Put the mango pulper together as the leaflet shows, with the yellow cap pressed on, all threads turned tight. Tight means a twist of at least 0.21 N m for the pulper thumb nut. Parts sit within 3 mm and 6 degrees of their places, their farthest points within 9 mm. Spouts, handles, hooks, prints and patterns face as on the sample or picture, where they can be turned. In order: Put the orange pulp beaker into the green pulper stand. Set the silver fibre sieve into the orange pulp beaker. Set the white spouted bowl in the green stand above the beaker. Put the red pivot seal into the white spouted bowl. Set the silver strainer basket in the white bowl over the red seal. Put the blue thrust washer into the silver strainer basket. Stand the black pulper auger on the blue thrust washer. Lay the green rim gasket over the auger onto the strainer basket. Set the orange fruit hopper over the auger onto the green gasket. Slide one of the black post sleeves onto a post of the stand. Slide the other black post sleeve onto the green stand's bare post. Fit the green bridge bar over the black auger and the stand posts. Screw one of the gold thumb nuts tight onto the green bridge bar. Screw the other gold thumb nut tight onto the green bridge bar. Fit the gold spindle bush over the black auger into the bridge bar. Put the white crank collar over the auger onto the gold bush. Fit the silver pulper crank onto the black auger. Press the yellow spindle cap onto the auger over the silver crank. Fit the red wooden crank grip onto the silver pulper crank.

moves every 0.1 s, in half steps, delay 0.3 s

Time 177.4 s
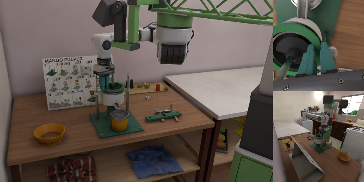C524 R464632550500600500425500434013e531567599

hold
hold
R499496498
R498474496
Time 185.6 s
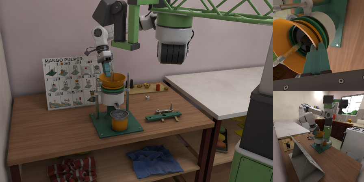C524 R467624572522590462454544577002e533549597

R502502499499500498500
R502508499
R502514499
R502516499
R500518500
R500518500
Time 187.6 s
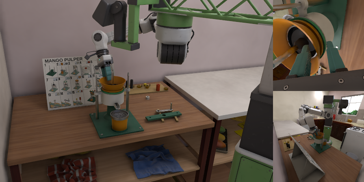C524 R467629571523589461454545577034e533553598

R504452516503502501500
R514456547506504503500
R523476576510508506500
R529502596513512507500
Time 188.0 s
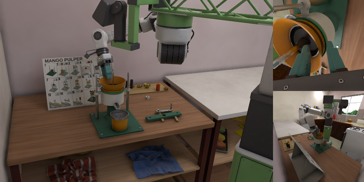C524 R467625571523589461454545577034e533550598

R529520605515512508500
R530528607515512508500
R530528607515512508500
R531528608517514507500
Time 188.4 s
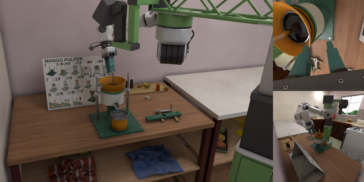C524 R471620585517592466457538582034e540546597

R531526608517514507500
R531526606516512505500
R531526606516512505500
R532526607516512505500
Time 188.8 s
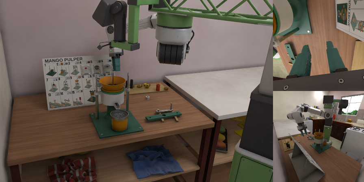C524 R477626608510596475463527589034e547549597

R531524608518512504500
R528526608518512504500
R527530601516512505500
R525542593515512503500
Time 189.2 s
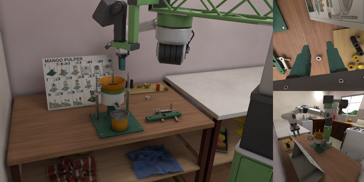C524 R485632633504599487472514595034e550554598

R517556570513508502500
R507574539
R503576514
R499566503503500501500
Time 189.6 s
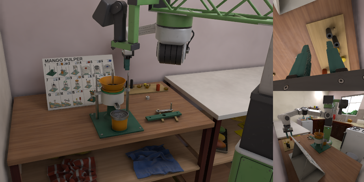C524 R490638652501600496479504598034e548560599

R497542499
R499518498
hold
hold
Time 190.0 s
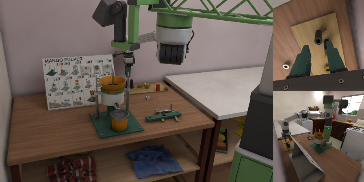C524 R491654657500600500480500598034e544571599

hold
R500514500
R500530500
R499536498
R500530500
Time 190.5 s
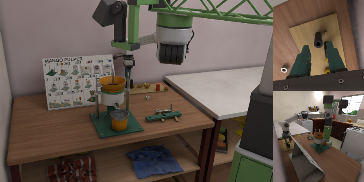C524 R491655657500600500480500598034e544571599

R500524500
R500516500
hold
hold
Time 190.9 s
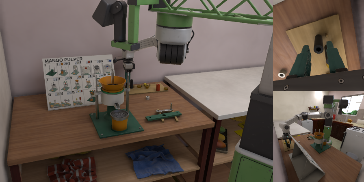C524 R491662657500600500480500598034e543576599

R500500500500502500466
hold
hold
hold
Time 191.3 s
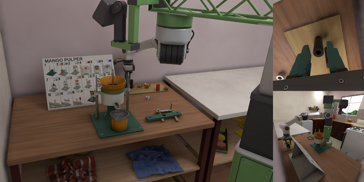C524 R491664657500600500480500598034e542577599

hold
hold
hold
hold
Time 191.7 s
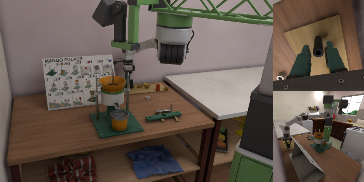C524 R491664657500600500481500598029e542577599

hold
hold
R502476499
R502450499
R500420500e510442506
